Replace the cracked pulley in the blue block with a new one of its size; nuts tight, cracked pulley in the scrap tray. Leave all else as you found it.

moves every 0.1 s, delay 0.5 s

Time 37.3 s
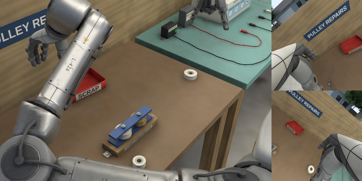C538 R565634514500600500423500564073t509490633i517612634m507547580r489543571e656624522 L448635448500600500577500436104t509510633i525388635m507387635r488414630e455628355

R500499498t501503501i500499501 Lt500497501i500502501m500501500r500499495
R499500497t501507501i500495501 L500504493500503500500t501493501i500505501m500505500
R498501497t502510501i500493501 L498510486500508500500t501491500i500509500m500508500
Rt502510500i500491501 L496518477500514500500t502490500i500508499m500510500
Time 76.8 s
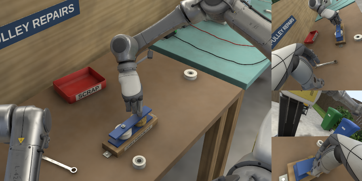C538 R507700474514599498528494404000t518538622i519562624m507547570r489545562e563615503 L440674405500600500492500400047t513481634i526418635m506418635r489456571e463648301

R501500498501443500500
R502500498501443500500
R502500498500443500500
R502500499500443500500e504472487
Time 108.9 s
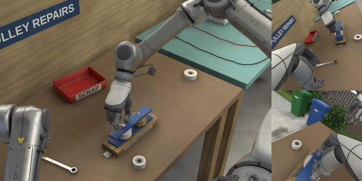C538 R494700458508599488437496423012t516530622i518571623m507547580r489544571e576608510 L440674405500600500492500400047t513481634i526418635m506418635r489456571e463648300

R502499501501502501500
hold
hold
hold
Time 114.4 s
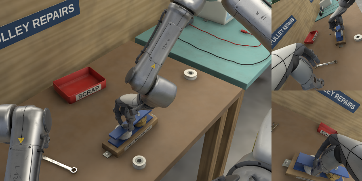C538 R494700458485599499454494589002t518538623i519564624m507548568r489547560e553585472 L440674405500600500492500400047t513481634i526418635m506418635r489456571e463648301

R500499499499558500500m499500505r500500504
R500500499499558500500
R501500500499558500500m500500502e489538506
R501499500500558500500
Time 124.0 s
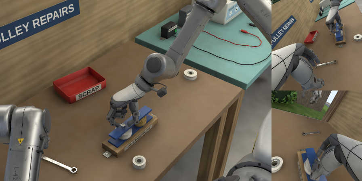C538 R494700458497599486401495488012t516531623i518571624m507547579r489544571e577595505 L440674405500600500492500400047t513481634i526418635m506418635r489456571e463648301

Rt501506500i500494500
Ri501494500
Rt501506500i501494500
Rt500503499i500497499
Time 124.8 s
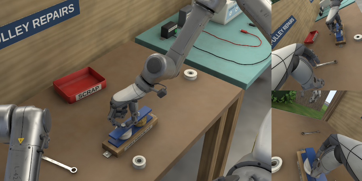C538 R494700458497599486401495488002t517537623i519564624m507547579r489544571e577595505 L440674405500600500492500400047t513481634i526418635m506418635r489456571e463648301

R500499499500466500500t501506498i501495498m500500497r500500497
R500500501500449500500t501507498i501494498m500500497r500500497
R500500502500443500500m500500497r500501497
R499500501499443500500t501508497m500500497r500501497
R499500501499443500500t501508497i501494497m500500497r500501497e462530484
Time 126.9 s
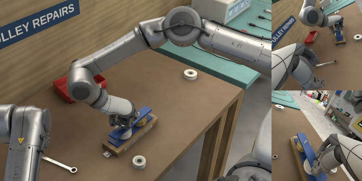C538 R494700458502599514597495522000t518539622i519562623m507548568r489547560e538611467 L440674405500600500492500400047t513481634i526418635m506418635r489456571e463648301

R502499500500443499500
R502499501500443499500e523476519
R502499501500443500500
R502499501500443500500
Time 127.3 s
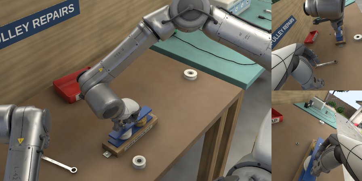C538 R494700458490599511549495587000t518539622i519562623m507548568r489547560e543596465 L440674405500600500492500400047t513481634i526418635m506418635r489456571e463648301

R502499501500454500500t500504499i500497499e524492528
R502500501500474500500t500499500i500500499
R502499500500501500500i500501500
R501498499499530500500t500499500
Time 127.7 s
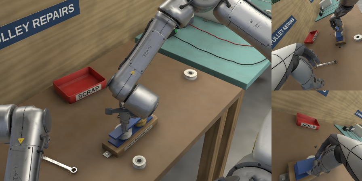C538 R494699458485599501468494595000t518539622i519562623m507548568r489547560e553585472 L440674405500600500492500400047t513481634i526418635m506418635r489456571e463648301

R501498498500548500500t500498500i500502500e473510470
R501498498500554500500t499496500i499504500m500499504r500498504
R501498499500555500500t499493500i499507500m500499507r500499506
R501498499500555500500t499494500i499506500m500499508r500499506
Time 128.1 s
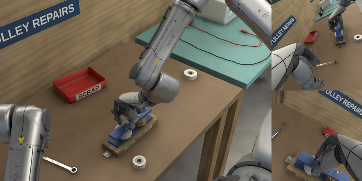C538 R494699458487599494424494565000t518539622i519562623m507548568r489547560e559583479 L440674405500600500492500400047t513481634i526418635m506418635r489456571e463648301

R501498499500555500500m500500507r500499506
R501499499500554499500e479532488
R500500499500554499500r500499503
R500500499500554500500m500500501
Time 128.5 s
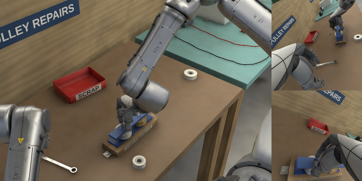C538 R494699458485599502481495598005t517536622i519566623m507547571r489545563e549588469 L440674405500600500492500400047t513481634i526418635m506418635r489456571e463648301

R500500500500554500500
R501500501500554500500r500500501
R501500501500554501500
R501499501499554501500e500530519
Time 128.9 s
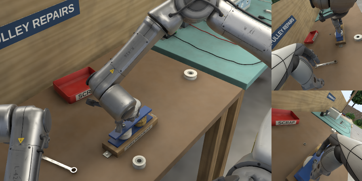C538 R494698458492599512556494583012t516531622i518571623m507547579r489544570e541600464 L440674405500600500492500400047t513481634i526418635m506418635r489456571e463648301

R501499502499555501500
R501499502500555500500
R501500502499554500500
R501500502499554501500e523504539
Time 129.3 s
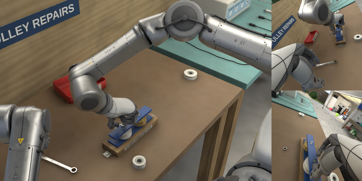C538 R494698458503599515598494519012t516531622i518571623m507547580r489544571e538614469 L440674405500600500492500400047t513481634i526418635m506418635r489456571e463648301

R502499502499554501500
R502498502499555501500
R502498502499555501500
R502498502499555501500
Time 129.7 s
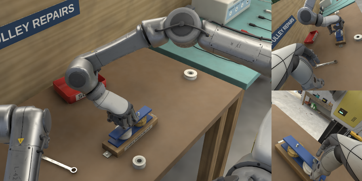C538 R494698458513599509582495444012t516531622i518571623m507547580r489544571e543621481 L440674405500600500492500400047t513481634i526418635m506418635r489456571e463648301

R503499501499555501500e544483533
R503499501499555501500
R503500500499555501500
R503500500499555502500
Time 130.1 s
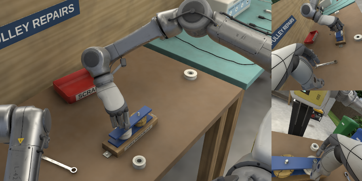C538 R494699458515599498519496402012t516531622i518571623m507547580r489544571e558617499 L440674405500600500492500400047t513481634i526418635m506418635r489456571e463648301

R503500500500555502500
R502500500500554501500
R502500500500542501500
R502500501500522501500
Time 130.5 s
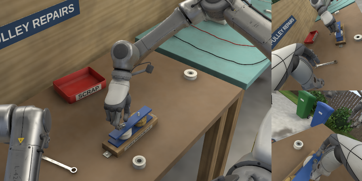C538 R494699458509599489444496418012t516531622i518571623m507547580r489544571e575608510 L440674405500600500492500400047t513481634i526418635m506418635r489456571e463648300

hold
R502499501
hold
Rt500503500i500497500
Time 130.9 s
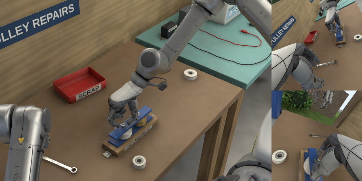C538 R494699458498599485402495480012t516531622i518571623m507547580r489544571e578595505 L440674405500600500492500400047t513481634i526418635m506418635r489456571e463648301

R502499500t501505500i500496500
Rt501505500i501496500
Rt501505500i501495500
Rt501505500
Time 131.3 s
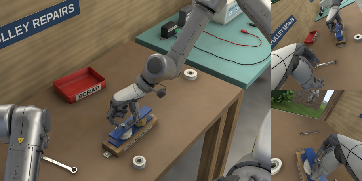C538 R494700458496599485401495491012t516531622i518571623m507547580r489544571e578594505 L440674405500600500492500400047t513481634i526418635m506418635r489456571e463648301

Rt501505500i500495500
Rt500501500i499500500
Rt500503499i500497499m500500499r500500499
Rt500504498i501496498m500500497r500500497
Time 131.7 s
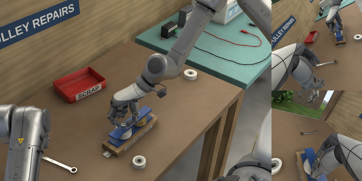C538 R494699458496599486401495491005t517535622i519567623m507547580r489544571e578594505 L440674405500600500492500400047t513481634i526418635m506418635r489456571e463648301

Rt500505498i501494498m500500496
Rt500506498r500500497
Rt501507498i501493497m500500497r500500497
R501500500500489500500m500500497r500500497
R500500500500468500500m500500497r500501497
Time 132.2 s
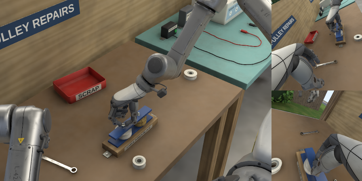C538 R494699458496599486401495491000t518540622i519563623m507547579r489544571e578594505 L440674405500600500492500400047t513481634i526418635m506418635r489456571e463648301

R500500500500453500500t501508497m500500497r500501497
R500500501500447500500
R499500501500446500500t501508497m500500497r500501497
R499500500500446500500
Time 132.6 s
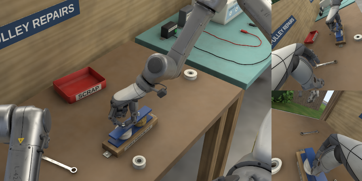C538 R494699458496599486401495489000t518540622i519563624m507547575r489544567e578595506 L440674405500600500492500400047t513481634i526418635m506418635r489456571e463648301

R499500500500447500500
R499500499499447500500t501508497m500501498r500501499
R499500499500446500500
R500500499500446500500
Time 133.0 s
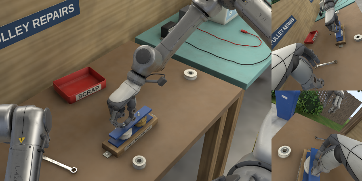C538 R494699458506599487429495430000t518539622i519562623m507547571r489545563e576609510 L440674405500600500492500400047t513481634i526418635m506418635r489456571e463648301

R500500498501446499500
R501500498501446499500e460510450
R501500498501446500500
R502499498501446500500
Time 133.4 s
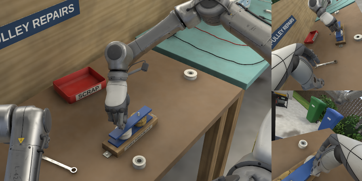C538 R494699458513599494498494400000t518539622i519562623m507547568r489546561e559619500 L440674405500600500492500400047t513481634i526418635m506418635r489456571e463648301

R502499498501446500500
R502500498501447499500
R503499498501447499500
R503499499501446500500e495473475
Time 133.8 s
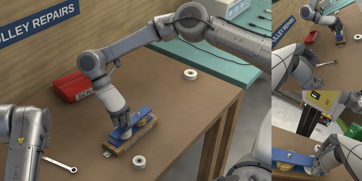C538 R494699458513599505569494428000t518539622i519563623m507548568r489547561e544622483 L440674405500600500492500400047t513481634i526418635m506418635r489456571e463648301

R503499499501446500500
R503499499501446500500
R503499500500446500500
R503499500500446500500
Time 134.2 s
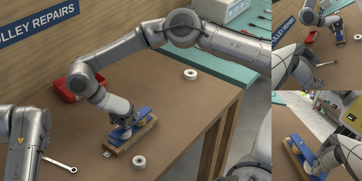C538 R494699458506599513600495497000t518539622i519563623m507548568r489547561e538616470 L440674405500600500492500400047t513481634i526418635m506418635r489456571e463648301

R503499501500447500500e514470502
R502499501500447499500
R502499501501447499500
R502499501500447500500
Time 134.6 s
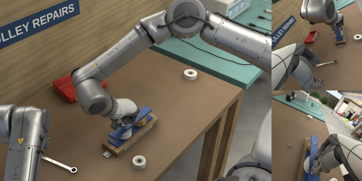C538 R494699458494599514573495569000t518540622i519563623m507548568r489547561e541602465 L440674405500600500492500400047t513481634i526418635m506418635r489456571e463648301

R502499502500448500500
R502499502500448500500e527487529
R502499501500459500500
R502499500500479500500
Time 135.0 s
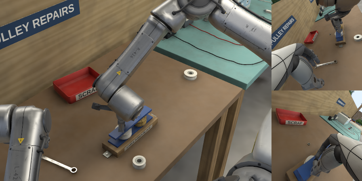C538 R494699458487599506503495600000t518539622i519563623m507548568r489547561e548589468 L440674405500600500492500400047t513481634i526418635m506418635r489456571e463648301

R501498500
R501496500
R501494500
R502492501
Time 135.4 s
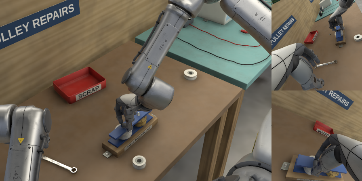C538 R494699458487599495433494574000t518540622i519563623m507548568r489547561e559583479 L440674405500600500492500400047t513481634i526418635m506418635r489456571e463648301

R502492501
hold
hold
hold
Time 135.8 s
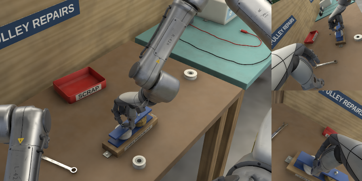C538 R494698458487599494426495567000t518540622i519563624m507548568r489547561e560582480 L440674405500600500492500400047t513481634i526418635m506418635r489456571e463648301

hold
hold
R502500501
hold
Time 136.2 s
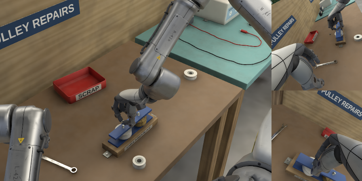C538 R494696458487599494426495567000t518540622i519563624m507548568r489547561e561581480 L440674405500600500492500400047t513481634i526418635m506418635r489456571e463648301

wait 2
R498492503
R493487507
R482489516
R471496525e497509506
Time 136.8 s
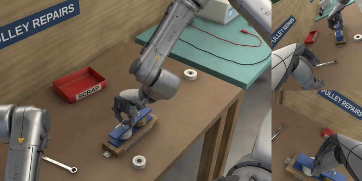C538 R494696458487599494426495567000t518540622i519563624m507548568r489547561e561581480 L440674405500600500492500400047t513481634i526418635m506418635r489456571e463648301

R465504531e492517507
R466512530e488524508
R477528521e483531507
R491542510e479536504
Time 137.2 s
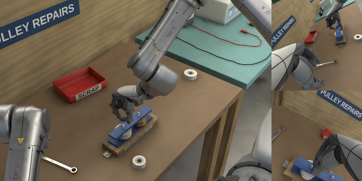C538 R490693461487599494426494567000t518540622i519563624m507548568r489547561e563580481 L440674405500600500492500400047t513481634i526418635m506418635r489456571e463648301

R499543502e480534502
R501536500e484529501
R502524499
R503515499
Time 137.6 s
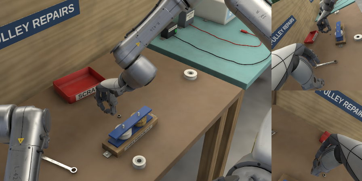C538 R477699473488599494426495567000t518540622i519563624m507548568r489547561e559589484 L440674405500600500492500400047t513481634i526418635m506418635r489456571e463648301

R502508500
R502507500t501506498i501495498m500501500
Rt500502499i500498499m500501500
Rt500499500i500501500m500499500
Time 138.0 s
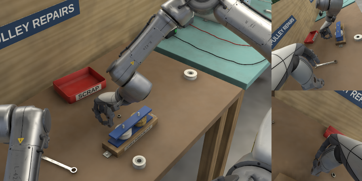C538 R476714474488599494426495567000t518540622i519563624m507548568r489547561e552600485 L440674405500600500492500400047t513481634i526418635m506418635r489456571e463648301

Rm500499500
Rt500498500i500502500
Rt499496500i499504500m500499505r500498504
Rt499493500i499507500m500499507r500497507
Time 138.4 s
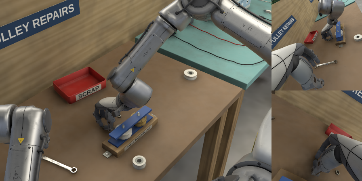C538 R476717474487599494426495567000t518540622i519563624m507549568r489547561e552602485 L440674405500600500492500400047t513481634i526418635m506418635r489456571e463648301

Rt499493500m500500509r500498507
Rm499500507r500499506
hold
Rm500500502
